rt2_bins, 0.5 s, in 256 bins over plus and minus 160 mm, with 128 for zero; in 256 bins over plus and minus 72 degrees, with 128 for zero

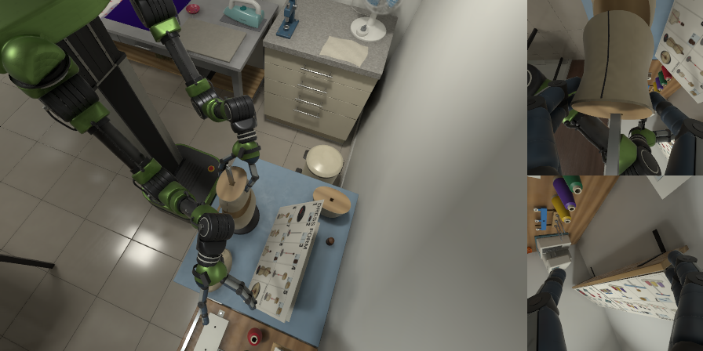R 733 -554 1117, 70 -58 -41, 71 63 31, 126, tips 0 -73 146, 12 72 147, -12 72 147. L 581 -196 1114, -11 -64 -76, 99 -17 0, 81, tips 0 49 145, 12 -47 146, -12 -50 146. Base. Camera 804 -492 1921, -16 39 -91, 92 39 1

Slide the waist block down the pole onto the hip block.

0 128 128 128 128 128 128 0 128 128 128 128 128 128 128 128 128 127 128 86 128 128 128 122 128 139 131 128 119 129 128 118 129 128 128 128
